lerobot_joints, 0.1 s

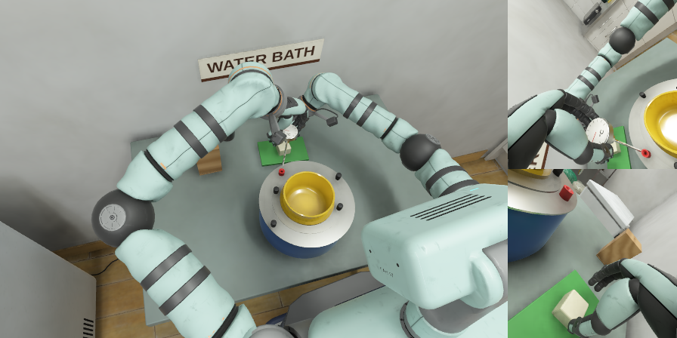R joints 77 28 -43 56 119 -90 -30, 615 -46 68, 0 3 -100, 2 100 3, 53, tips 12 6 105, 18 72 105, 3 73 105. L joints 106 55 -62 99 130 -79 22, 484 19 297, 0 -1 -100, -31 95 -1, 35, tips 13 -14 104, 18 -62 105, 3 -62 105. Torso joints 200. Base. Camera 93 252 870, 49 -19 -85, -34 -94 1
{"right_j1.pos": 77.1, "right_j2.pos": 28.4, "right_j3.pos": -43.2, "right_j4.pos": 55.6, "right_j5.pos": 118.8, "right_j6.pos": -90.2, "right_j7.pos": -29.7, "right_grip.pos": 66, "right_thumb_x.pos": 12.2, "right_thumb_y.pos": 6.4, "right_thumb_z.pos": 104.6, "right_index_x.pos": 17.5, "right_index_y.pos": 72.3, "right_index_z.pos": 105.3, "right_middle_x.pos": 3.2, "right_middle_y.pos": 72.6, "right_middle_z.pos": 105.0, "left_j1.pos": 105.6, "left_j2.pos": 55.2, "left_j3.pos": -61.6, "left_j4.pos": 99.4, "left_j5.pos": 130.1, "left_j6.pos": -79.1, "left_j7.pos": 21.6, "left_grip.pos": 44, "left_thumb_x.pos": 12.7, "left_thumb_y.pos": -14.1, "left_thumb_z.pos": 104.2, "left_index_x.pos": 17.6, "left_index_y.pos": -61.7, "left_index_z.pos": 105.3, "left_middle_x.pos": 3.4, "left_middle_y.pos": -61.8, "left_middle_z.pos": 104.7, "t1.pos": 200.3, "forward.pos": 0.0, "left.pos": 0.0, "turn_left.pos": 0.0}

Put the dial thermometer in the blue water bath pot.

{"right_j1.pos": 77.1, "right_j2.pos": 28.4, "right_j3.pos": -43.2, "right_j4.pos": 55.6, "right_j5.pos": 118.8, "right_j6.pos": -90.2, "right_j7.pos": -29.7, "right_grip.pos": 66, "right_thumb_x.pos": 12.3, "right_thumb_y.pos": 6.8, "right_thumb_z.pos": 104.5, "right_index_x.pos": 17.5, "right_index_y.pos": 71.9, "right_index_z.pos": 105.3, "right_middle_x.pos": 3.2, "right_middle_y.pos": 72.2, "right_middle_z.pos": 105.0, "left_j1.pos": 104.3, "left_j2.pos": 55.3, "left_j3.pos": -61.9, "left_j4.pos": 100.8, "left_j5.pos": 127.8, "left_j6.pos": -77.8, "left_j7.pos": 21.6, "left_grip.pos": 24, "left_thumb_x.pos": 13.5, "left_thumb_y.pos": -23.6, "left_thumb_z.pos": 102.5, "left_index_x.pos": 17.2, "left_index_y.pos": -55.7, "left_index_z.pos": 104.2, "left_middle_x.pos": 3.9, "left_middle_y.pos": -58.3, "left_middle_z.pos": 103.9, "t1.pos": 200.2, "forward.pos": 0.0, "left.pos": 0.0, "turn_left.pos": 0.0}
